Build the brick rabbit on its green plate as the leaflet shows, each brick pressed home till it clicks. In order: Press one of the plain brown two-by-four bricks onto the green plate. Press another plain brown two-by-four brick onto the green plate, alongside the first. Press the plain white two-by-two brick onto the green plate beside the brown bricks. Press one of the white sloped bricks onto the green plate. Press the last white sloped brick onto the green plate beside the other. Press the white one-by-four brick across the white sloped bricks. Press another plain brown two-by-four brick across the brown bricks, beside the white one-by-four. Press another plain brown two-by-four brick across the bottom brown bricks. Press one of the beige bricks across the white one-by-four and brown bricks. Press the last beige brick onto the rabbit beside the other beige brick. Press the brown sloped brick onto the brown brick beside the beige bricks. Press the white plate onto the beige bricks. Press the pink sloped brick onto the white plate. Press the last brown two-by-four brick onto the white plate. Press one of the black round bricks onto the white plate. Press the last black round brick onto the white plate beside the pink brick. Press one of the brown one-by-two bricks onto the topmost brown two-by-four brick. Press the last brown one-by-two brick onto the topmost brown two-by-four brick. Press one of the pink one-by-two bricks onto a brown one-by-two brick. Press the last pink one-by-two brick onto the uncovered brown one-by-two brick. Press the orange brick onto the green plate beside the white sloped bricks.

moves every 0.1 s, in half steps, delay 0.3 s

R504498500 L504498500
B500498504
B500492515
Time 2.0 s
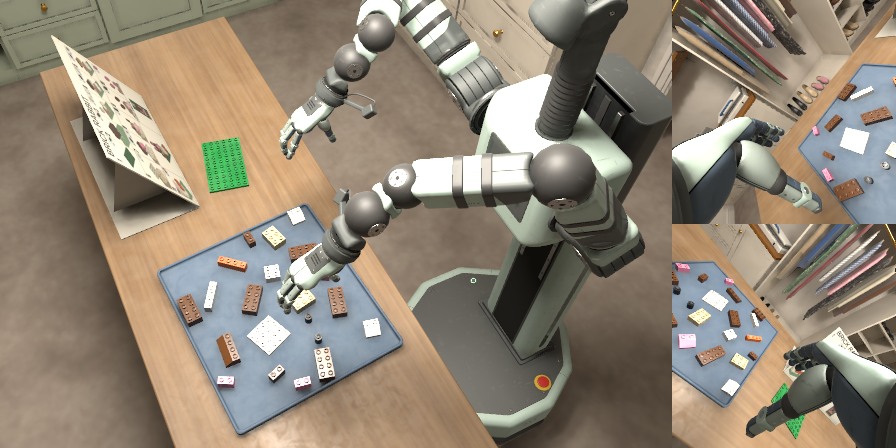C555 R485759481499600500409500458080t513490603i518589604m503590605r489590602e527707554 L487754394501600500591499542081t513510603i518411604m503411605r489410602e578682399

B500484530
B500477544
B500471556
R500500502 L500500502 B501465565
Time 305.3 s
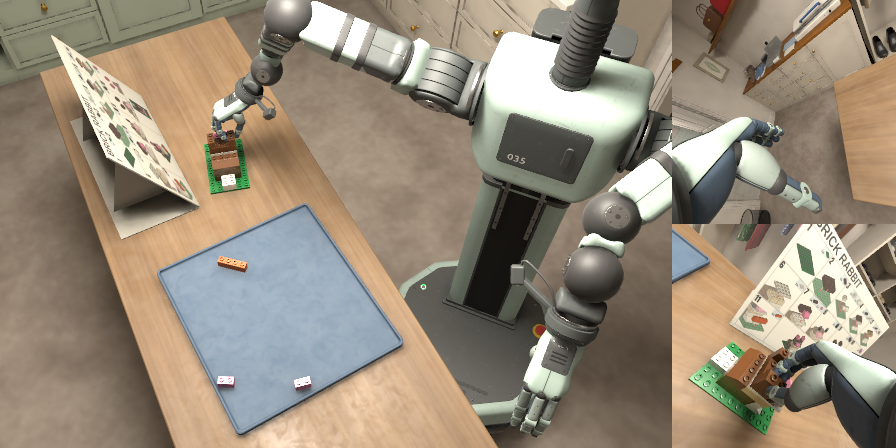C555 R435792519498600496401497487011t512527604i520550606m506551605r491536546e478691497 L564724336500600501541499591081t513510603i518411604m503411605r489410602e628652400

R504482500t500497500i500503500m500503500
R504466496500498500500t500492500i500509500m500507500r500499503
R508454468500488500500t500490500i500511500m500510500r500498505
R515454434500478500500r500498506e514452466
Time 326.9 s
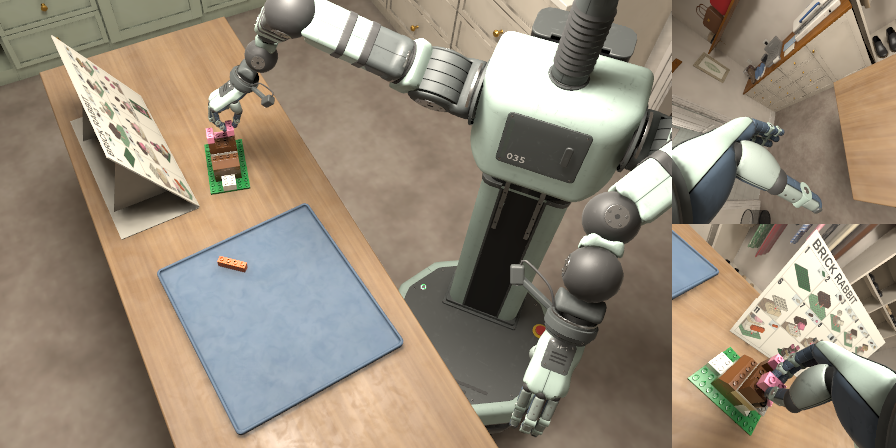C555 R435783518500600500402500479010t512525604i519548606m506549605r492537546e479685492 L564724336500600501541499591081t513510603i518411604m503411605r489410602e629652400

R502508502496506496500
R502506502
R504506502
R504508502
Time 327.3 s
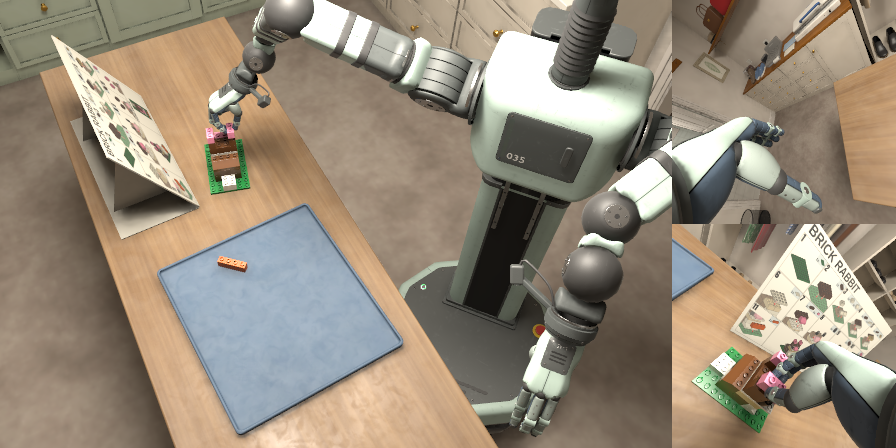C555 R435785519505600495401504485010t512525604i519548606m506549605r492537546e479686494 L564724337500600501541499591081t513510603i518411604m503411605r489410602e629652400

R504510502
R504514504
hold
hold
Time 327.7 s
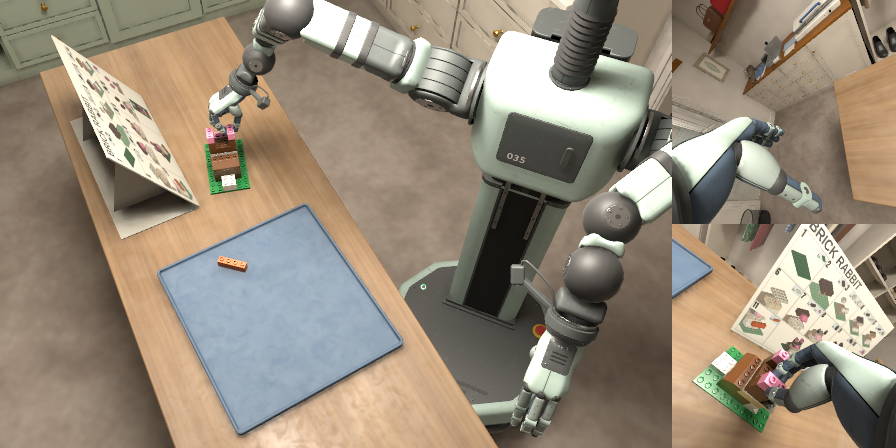C555 R435787519505600494401504486010t512525604i519548606m506549605r492537546e479687495 L565724336500600501541499591081t513510603i518411604m503411605r489410602e629652400

hold
R504504500t502517494i498487494m499494497
R504500498t501508498i499494498m499497499
R504500498t501500500i500501500m501500500
Rt501500500m500501500
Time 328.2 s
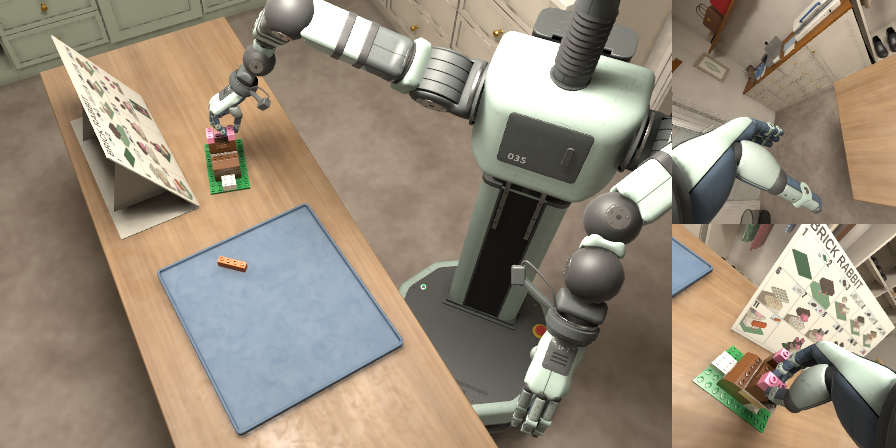C555 R435787519505600494401504486010t513525604i519547606m506549605r492537546e479688495 L565724336500600501541499591081t513510603i518411604m503411605r489410602e628652400

Rt501500500i500501500
R504498500t500499500i500501500m500501500
R502492500t500498500i500502500m500502500
R502482500t500495500i500506500m500507500r500499501
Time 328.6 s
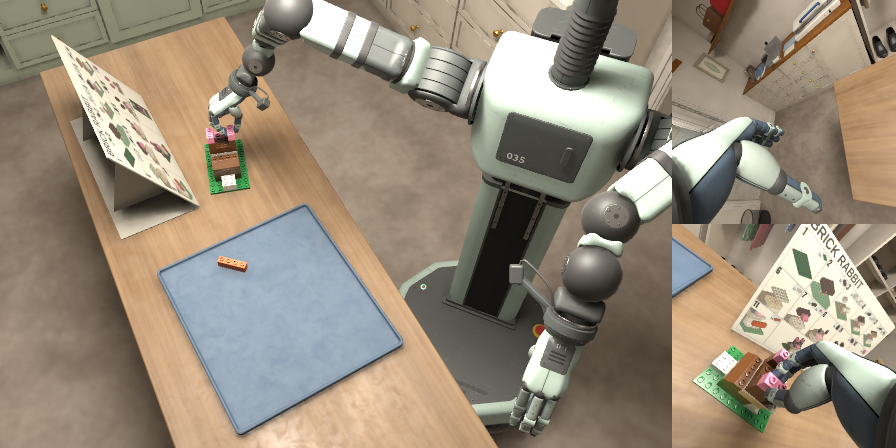C555 R435787519505600494401504486013t512524605i519549606m506550605r492537546e479687495 L564724337501600501541499591081t513510603i518411604m503411605r489410602e628652400

R502472500t500493500i500511500m500509500r500498505
R504466502t500495500i500509500m499507500r500498506
R502470502t500499500r500498506
R502480500r500499504
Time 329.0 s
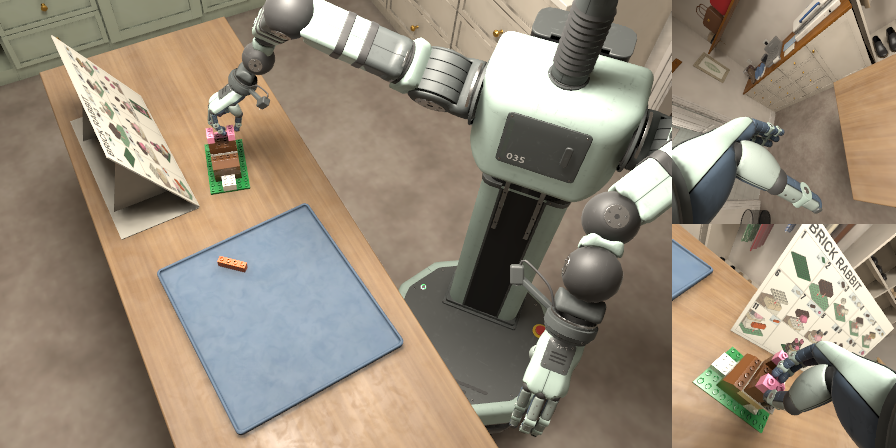C555 R435785518505600494401504486020t512521605i519553606m506554605r492536547e479686494 L564724336501600501541499591081t513510603i518411604m503411605r489410602e629652400

Rr500500503
R502496502t500501500r500500502
hold
Ri501499500
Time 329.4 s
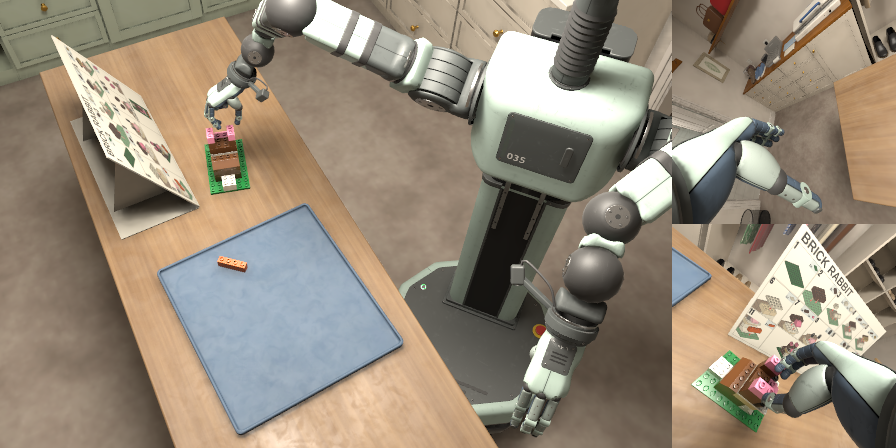C555 R435780518505600494401504486029t512518605i519560606m505560605r492534554e480683492 L564724336500600501541499591081t513510603i518411604m503411605r489410602e629652400

hold
R504498500t500497500i500504500m500497498
Rt500488501i498514501m499486489
Rt500478500i495523500m499477472
Rt501475498i496523498m500481464
Rt501481498i495516497m501490472
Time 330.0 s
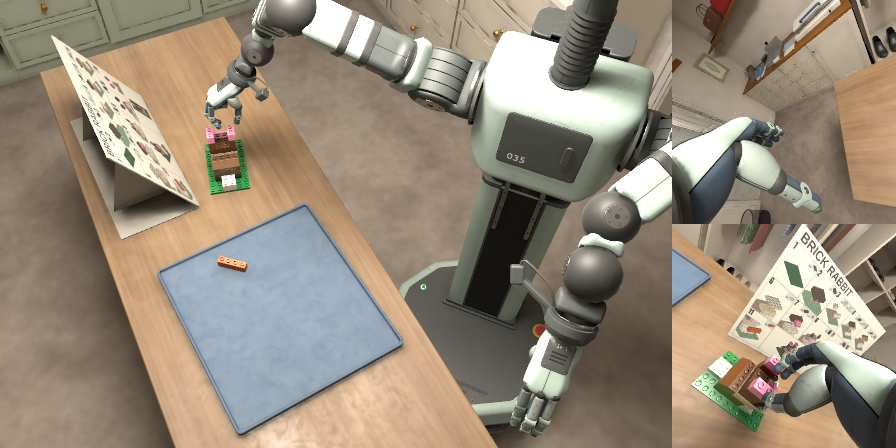C555 R435780518505600494401504486029t512518605i520560606m505559605r492534555e480683492 L564724336500600501541499591081t513510603i518411604m503411605r489410602e629652400

Ri496508497m501498485
hold
Rm500500496
Rm500501497
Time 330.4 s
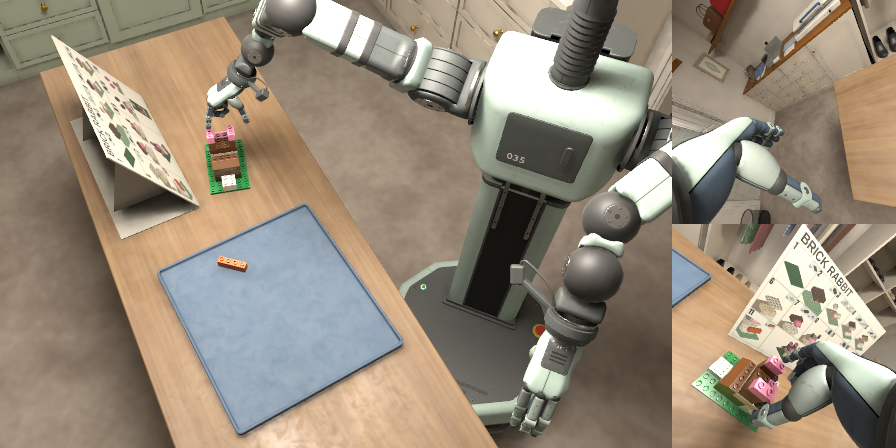C555 R435780518505600494401504486054t513494604i515585605m505536570r492534555e480683492 L564724336500600501541499591081t513510603i518411604m503411605r489410602e629652400

hold
hold
hold
hold
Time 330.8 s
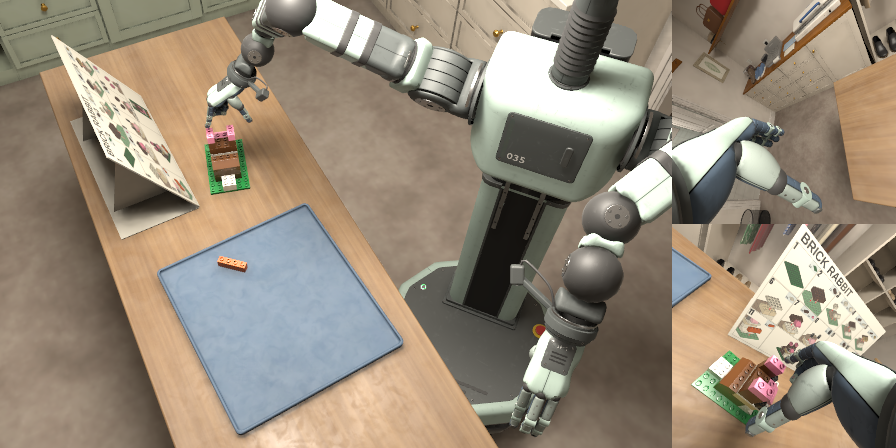C555 R435780518505600494401504486059t513490603i513585605m505536563r492534555e480683492 L564724336500600501541499591081t513510603i518411604m503411605r489410602e629652400

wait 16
R502488496t499502501i500502500
R504480488
R506488462500504500500
R507506432502508502500
R511520404504514502500
R513528390504518500500
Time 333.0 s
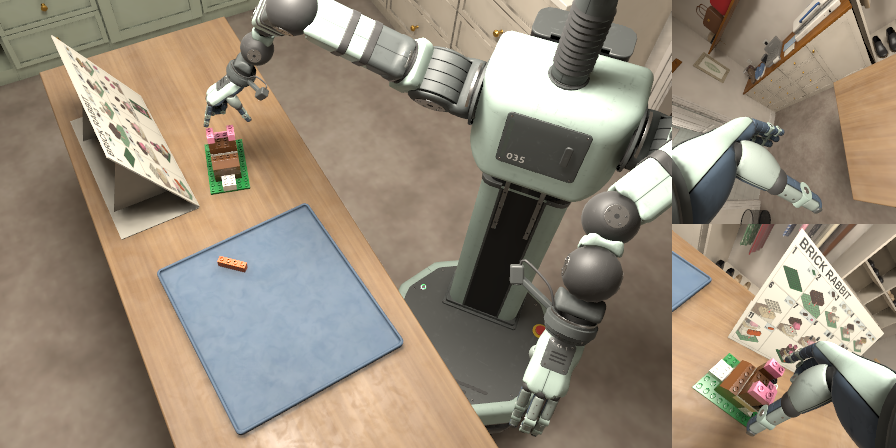C555 R435778517505600494401504486058t513491604i513587605m505537563r492534555e481682490 L564724337501600501541499591081t513510603i518411604m503411605r489410602e629652400

R513532384504520500500
R511534384504520502500
R511534386504520502500
R511536386502520502500
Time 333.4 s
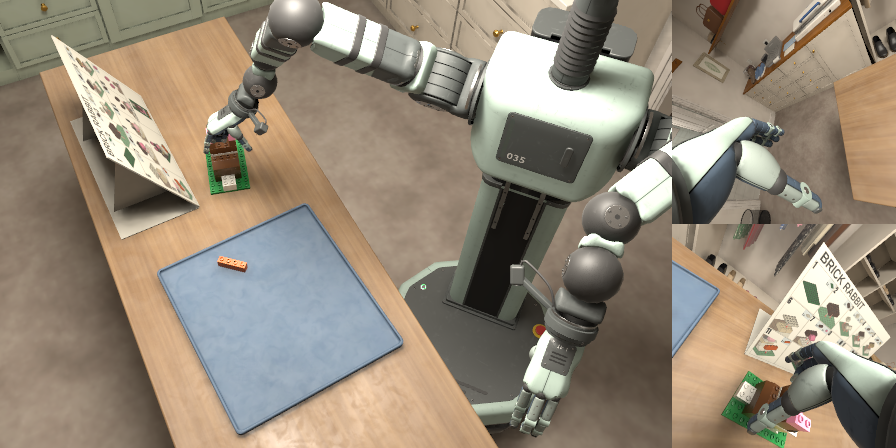C555 R437783496504600496400504497058t512492604i513587604m505537563r492534555e483677478 L564724336500600501541499591081t513510603i518411604m503411605r489410602e629652400

R511538386502520502500
R511540386504520504500
R511540394504518504500
R509540404502516502500
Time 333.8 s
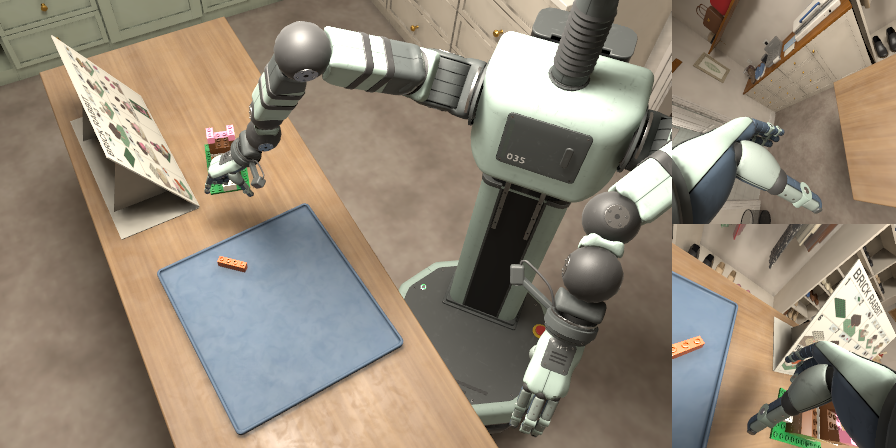C555 R439791471502600497401503511057t512492604i513587604m505537563r492534555e486678459 L564724336500600501541499591081t513510603i518411604m503411605r489410602e629652400

R507538424502514502500
R505536444502510502500
R504530470500506502500
R504522488
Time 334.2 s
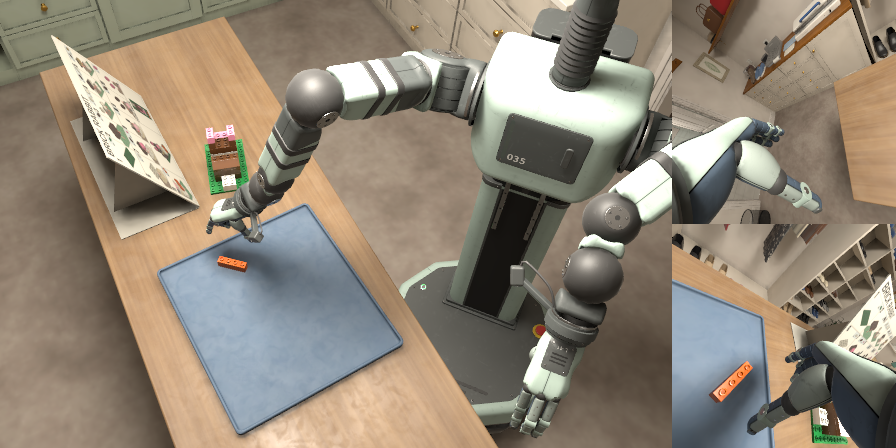C555 R441800450501600500403501524057t512492604i513587604m505537563r492534555e491686442 L564724336500600501541499591081t513510603i518411604m503411605r489410602e629652400

R502510498
hold
hold
R502498502
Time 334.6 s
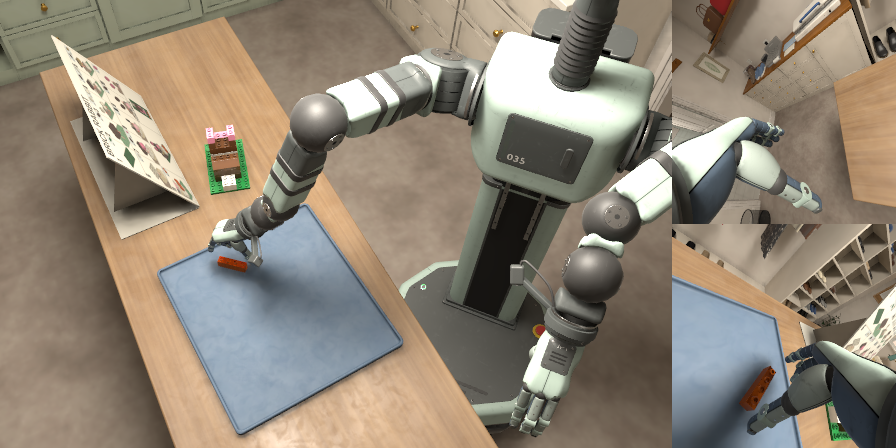C555 R442806444500600500404500527057t512492604i513587604m505537563r492534555e492694436 L564724336500600501541499591081t513510603i518411604m503411605r489410602e629652401

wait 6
R502496500
R502496498
hold
hold
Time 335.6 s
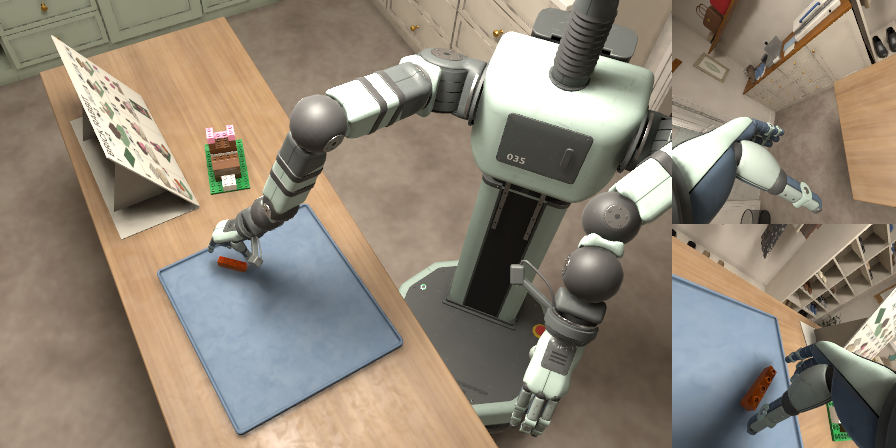C555 R442806444500600500404500527057t512492604i513587604m505537563r492534555e492694436 L564724336500600501541499591081t513510603i518411604m503411605r489410602e629652401

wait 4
R502506502t500503501i500493501
R502514502t500504501i500492501
R502522502i500493501
R502528502t500504500i500495500
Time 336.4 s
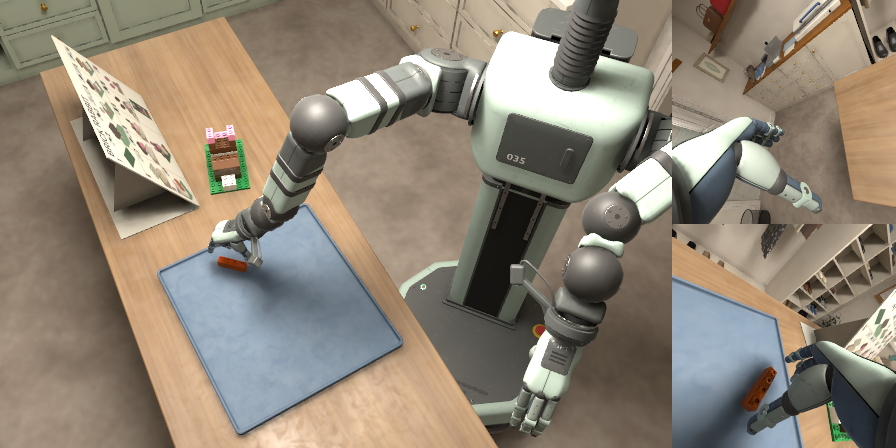C555 R442806443500600500404500527057t512492604i513587604m505537563r492534555e492694436 L564724336500600501541499591081t513510603i518411604m503411605r489410602e629652401

R502524500t500503500i500495500
R502516500t500503500
Rt500503500i500501500
Rt500503500
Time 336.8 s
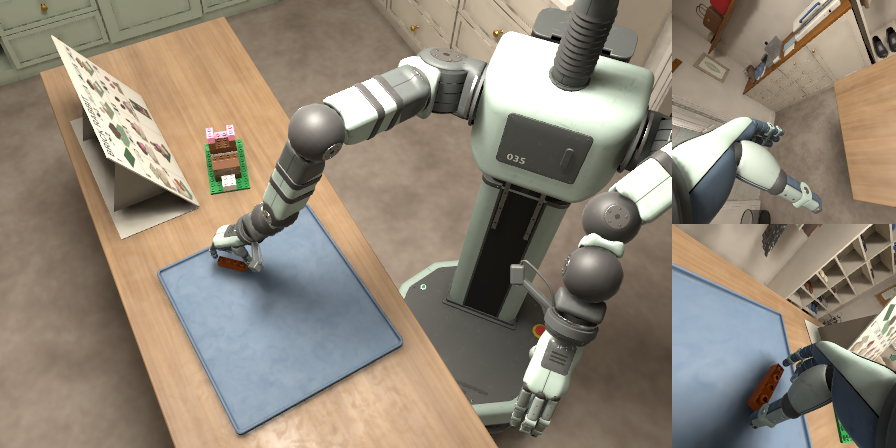C555 R441812443500600500404500527047t513497605i513578606m505537563r492534555e491699435 L564724336500600501541499591081t513510603i518411604m503411605r489410602e629652401

Rt500503500
Rt500503500
hold
Rt500502500
